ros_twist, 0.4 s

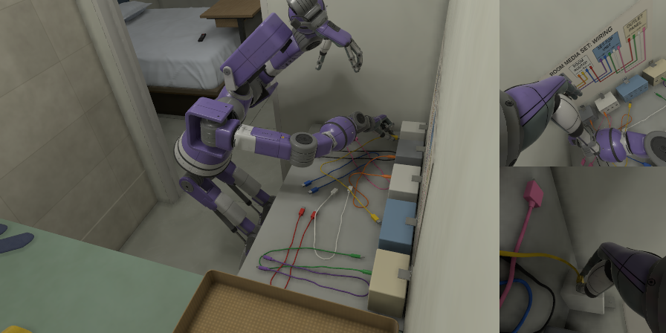R 642 215 57, 74 7 -67, -1 99 10, 2, tips 14 35 124, 16 58 125, 7 45 64, -10 43 57. L 481 -55 482, 0 0 -100, -100 0 0, 96, tips 15 12 123, 21 -106 124, 4 -106 125, -13 -107 122. Base. Camera 724 -1151 1015, -38 69 -62, 91 38 -15

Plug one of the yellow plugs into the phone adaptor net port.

right_twist: {linear: {x: 0.019, y: -0.006, z: 0.000}, angular: {x: 0.00, y: 0.00, z: 0.00}}
right_gripper: {position: 0.000}
right_thumb: {thumb_x: 0.007, thumb_y: 0.033, thumb_z: -0.025}
right_index: {index_x: 0.010, index_y: -0.034, index_z: -0.028}
right_middle: {middle_x: 0.000, middle_y: 0.000, middle_z: 0.000}
right_ring: {ring_x: 0.000, ring_y: 0.000, ring_z: 0.000}
left_twist: {linear: {x: 0.000, y: 0.000, z: 0.000}, angular: {x: 0.00, y: 0.00, z: 0.00}}
left_gripper: {position: 0.096}
left_thumb: {thumb_x: 0.000, thumb_y: 0.000, thumb_z: 0.000}
left_index: {index_x: 0.000, index_y: 0.000, index_z: 0.000}
left_middle: {middle_x: 0.000, middle_y: 0.000, middle_z: 0.000}
left_ring: {ring_x: 0.000, ring_y: 0.000, ring_z: 0.000}
cmd_vel: {linear: {x: 0.000, y: 0.000}, angular: {z: 0.000}}
